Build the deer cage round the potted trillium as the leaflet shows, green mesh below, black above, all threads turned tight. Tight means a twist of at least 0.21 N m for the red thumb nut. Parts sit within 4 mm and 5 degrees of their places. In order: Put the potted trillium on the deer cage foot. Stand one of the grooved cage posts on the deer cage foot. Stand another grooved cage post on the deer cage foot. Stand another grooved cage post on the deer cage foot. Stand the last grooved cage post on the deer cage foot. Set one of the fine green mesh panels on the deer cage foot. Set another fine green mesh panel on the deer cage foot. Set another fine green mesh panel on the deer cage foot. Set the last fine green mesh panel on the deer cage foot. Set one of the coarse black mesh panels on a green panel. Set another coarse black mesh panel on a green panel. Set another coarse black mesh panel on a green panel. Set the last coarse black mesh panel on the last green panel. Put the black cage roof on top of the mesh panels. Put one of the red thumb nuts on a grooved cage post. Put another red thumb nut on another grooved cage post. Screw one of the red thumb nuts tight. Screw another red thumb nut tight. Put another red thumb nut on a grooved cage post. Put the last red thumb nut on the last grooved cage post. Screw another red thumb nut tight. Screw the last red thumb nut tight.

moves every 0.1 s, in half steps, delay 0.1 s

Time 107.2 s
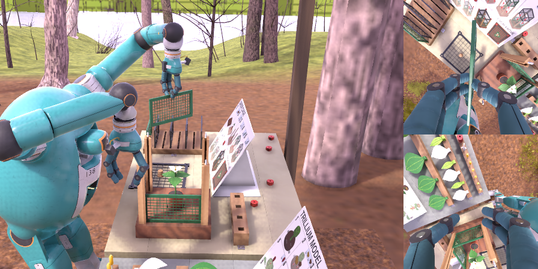C524 R452657531500600500406500535040t500471645i512528646m488528647e390613491 L475643667497600507555507417000t500509645i512492646m488492646e442606729

L523468389502574500500e552472398
L522480403502558500500e536474406
L519488421500542500500e519476425
L510502452500526500500
L503514482500512500500
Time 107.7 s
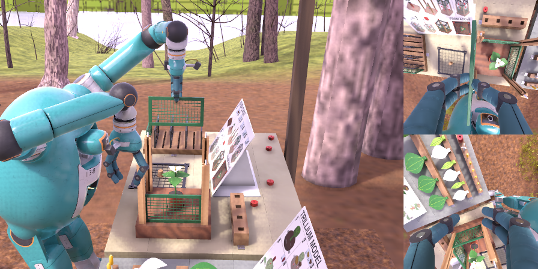C524 R452657530500600500406500535040t500471645i512528646m488528647e389613491 L481637640500600509502509400000t500509645i512492646m488492646e455598703

L502516496
L502508500
L500504500
L500502500
hold
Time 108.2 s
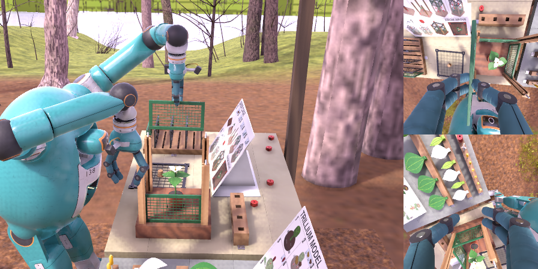C524 R452657531500600500406500535040t500471645i512528646m488528647e389613491 L481640639500600510499510400000t500509645i512492646m488492646e456599701

hold
hold
L492520498500500490500
L484536499499500484500
L488530501499500488500
L496518500
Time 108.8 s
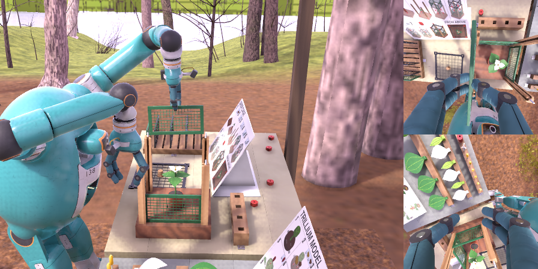C524 R452657531500600500406500535040t500471645i512528646m488528647e389613491 L479645639508599509500509400000t500509645i512492646m488492646e455600703

L498514500
L498510500500500502500
L502508500500500506500
L508510500500500510500
L510508500500500510500
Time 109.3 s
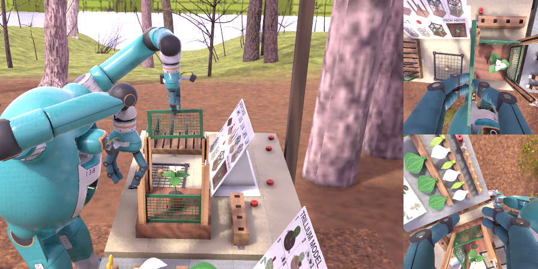C524 R452657531500600500406500535040t500471645i512528646m488528647e389613491 L479648639507599509500509400000t500509645i512492646m488492646e456601704

L510504500500500506500
hold
hold
hold
hold
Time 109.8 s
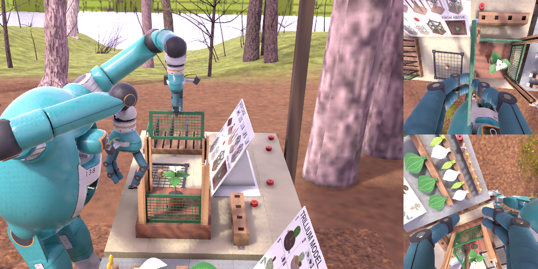C524 R452657531500600500406500535040t500471645i512528646m488528647e389613491 L481649639502600510499510400000t500509645i512492646m488492646e457602703

L500528500
L500560500e508516506
L500586500e512526509
L500600500e518536507
L498608502e520540505
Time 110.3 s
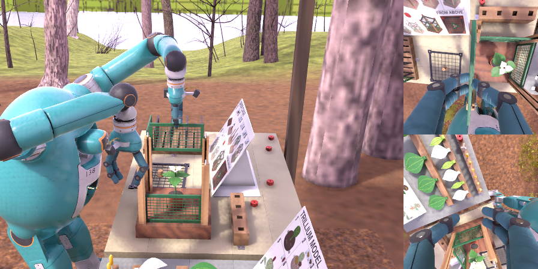C524 R452657531500600500406500535040t500471645i512528646m488528647e389613491 L481664639502600510499510400000t500509645i512492646m488492646e459606704

L498610500e522544503
L500608500498500500500e522546499
L500606500e520544497
L498594502e518540495
L498576500
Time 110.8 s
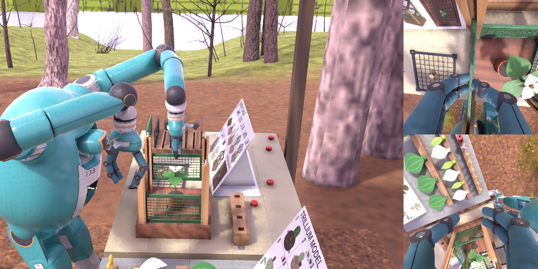C524 R452657531500600500406500535040t500471645i512528646m488528647e389613491 L481694639501600509499509400000t500509645i512492646m488492646e465618704

L498552500
L500528500
L500512500
hold
hold
